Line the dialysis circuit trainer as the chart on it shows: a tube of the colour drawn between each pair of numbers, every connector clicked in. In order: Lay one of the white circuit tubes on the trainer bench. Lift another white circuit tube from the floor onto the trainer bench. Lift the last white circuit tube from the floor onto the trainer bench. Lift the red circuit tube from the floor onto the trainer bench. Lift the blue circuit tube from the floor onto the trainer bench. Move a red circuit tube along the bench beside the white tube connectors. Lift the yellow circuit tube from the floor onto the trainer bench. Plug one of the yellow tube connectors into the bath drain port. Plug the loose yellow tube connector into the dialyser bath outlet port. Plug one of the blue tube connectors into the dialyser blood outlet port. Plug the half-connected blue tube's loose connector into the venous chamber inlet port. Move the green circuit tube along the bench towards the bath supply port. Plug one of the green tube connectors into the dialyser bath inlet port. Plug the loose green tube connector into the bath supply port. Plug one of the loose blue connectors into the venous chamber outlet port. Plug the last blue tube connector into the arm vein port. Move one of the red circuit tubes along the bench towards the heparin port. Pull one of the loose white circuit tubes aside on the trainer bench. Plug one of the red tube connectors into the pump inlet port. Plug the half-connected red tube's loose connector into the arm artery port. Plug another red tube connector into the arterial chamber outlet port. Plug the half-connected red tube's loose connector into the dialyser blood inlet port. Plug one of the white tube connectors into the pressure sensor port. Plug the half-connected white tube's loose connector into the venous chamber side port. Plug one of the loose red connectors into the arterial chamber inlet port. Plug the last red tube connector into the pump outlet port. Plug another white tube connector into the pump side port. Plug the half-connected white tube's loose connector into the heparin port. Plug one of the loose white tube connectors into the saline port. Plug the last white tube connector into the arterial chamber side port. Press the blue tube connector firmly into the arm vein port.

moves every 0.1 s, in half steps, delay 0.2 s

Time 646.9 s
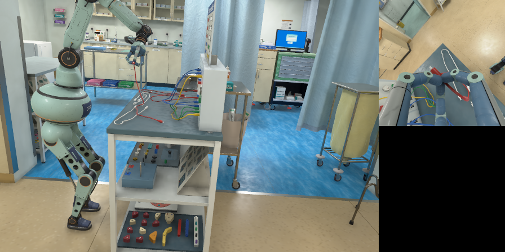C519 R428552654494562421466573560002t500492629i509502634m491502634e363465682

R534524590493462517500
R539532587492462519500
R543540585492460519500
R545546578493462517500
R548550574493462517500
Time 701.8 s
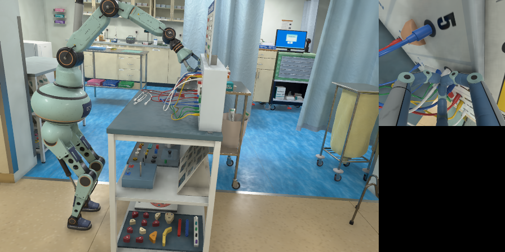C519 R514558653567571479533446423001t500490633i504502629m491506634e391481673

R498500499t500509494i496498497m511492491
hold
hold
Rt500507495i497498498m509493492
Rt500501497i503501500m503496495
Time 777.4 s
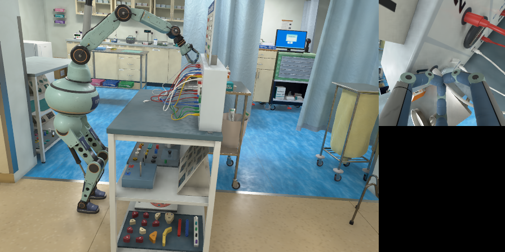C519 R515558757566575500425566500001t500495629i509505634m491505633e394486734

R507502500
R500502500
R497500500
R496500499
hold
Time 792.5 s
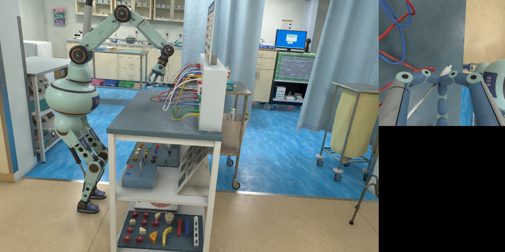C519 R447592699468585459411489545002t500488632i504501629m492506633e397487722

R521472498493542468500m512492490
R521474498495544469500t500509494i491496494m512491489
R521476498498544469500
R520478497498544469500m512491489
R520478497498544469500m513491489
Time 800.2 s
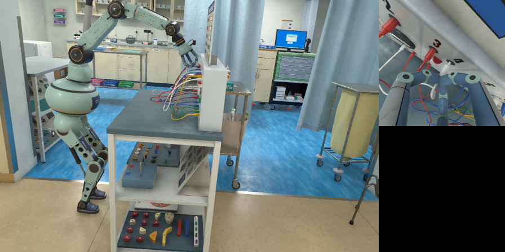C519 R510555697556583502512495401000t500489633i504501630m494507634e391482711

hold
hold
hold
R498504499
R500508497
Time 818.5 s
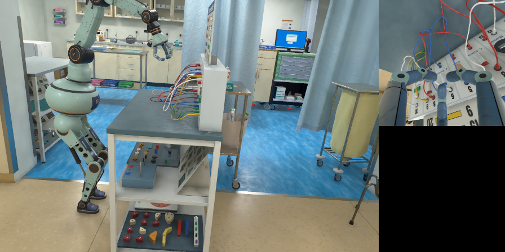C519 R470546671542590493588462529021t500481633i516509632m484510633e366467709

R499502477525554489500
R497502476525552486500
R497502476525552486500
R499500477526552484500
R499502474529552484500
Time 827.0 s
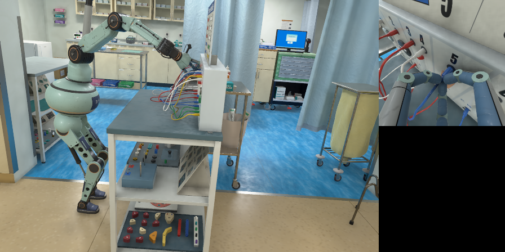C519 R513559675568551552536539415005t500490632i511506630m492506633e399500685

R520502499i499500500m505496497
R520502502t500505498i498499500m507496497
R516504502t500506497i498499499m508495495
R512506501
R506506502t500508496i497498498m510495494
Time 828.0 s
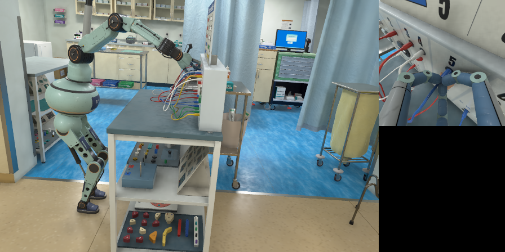C519 R514559675569551552536539415003t500491632i507504628m492507633e400500685

hold
Rt500510493i496498497m513490489
Rt500508494i497498497m511491490
R503504500t500502497i502501501m504495495
Rt500494500i507504504m495500499
Rt500491501i509506505m492502500
R499502502t500491501i509506505m491503501
R494500501i509506505
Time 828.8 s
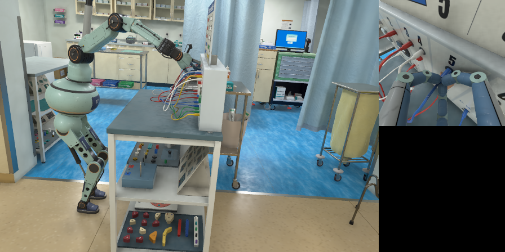C519 R514559675569551552536539415006t500488632i509505628m491506632e400500685

R491498499t500498500m498501500
R488496496i505502502
R483494493t500501500i501500501
R478490489i499499499
R470486486i498499499
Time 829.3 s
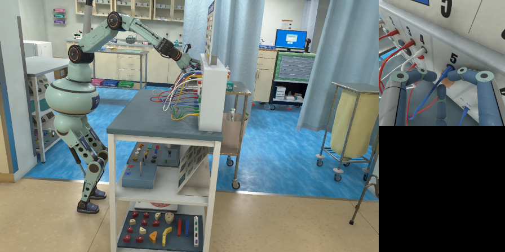C519 R512558675569551552536539415023t500481633i518511634m484509633e398498685

R462484485i498499499
R448480483
R429472479
R415470479
R408470481
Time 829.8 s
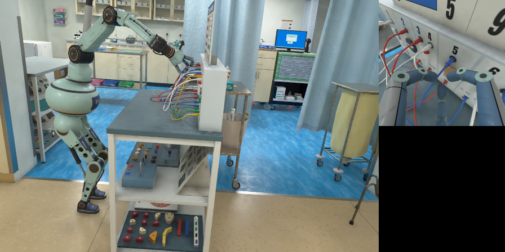C519 R501554670569551552535539415021t500482633i516509633m484509632e393492685

R408472484
R408472488
R408472491
R406474494
R412476496
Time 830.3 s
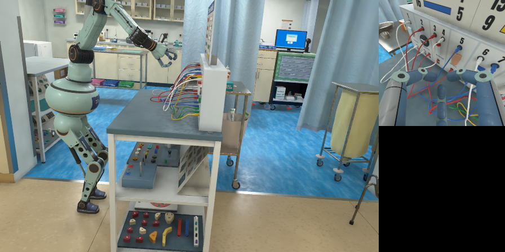C519 R474545666569550551535538415021t500482633i516509633m484509632e374476689

R419478497
R432482499
R444486499
R457490499
R468494500
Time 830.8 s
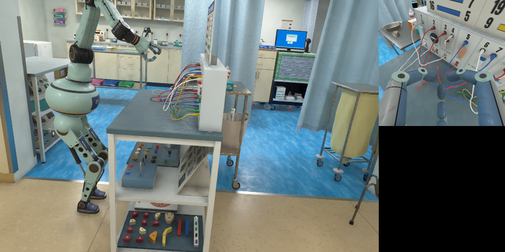C519 R454539665569551551535538415021t500482633i516509633m484509632e363468694

R481496499499500502500
hold
R499500502
hold
hold
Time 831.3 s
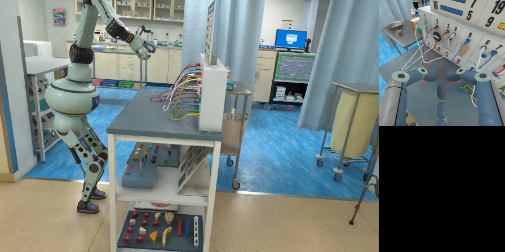C519 R449539665569551551535538415021t500482633i516509633m484509632e361467696

hold
hold
hold
hold
hold
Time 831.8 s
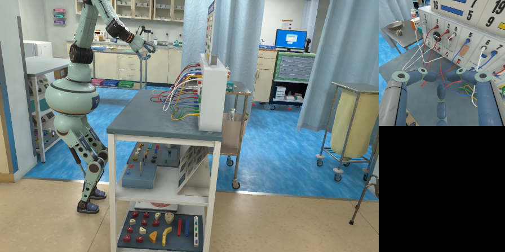C519 R449539665569551551535538415021t500482633i516509633m484509632e361467696

hold
hold
hold
hold
hold
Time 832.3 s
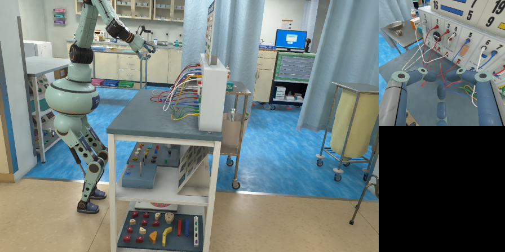C519 R449539665569551551535538415021t500482633i516509633m484509632e361467696

done
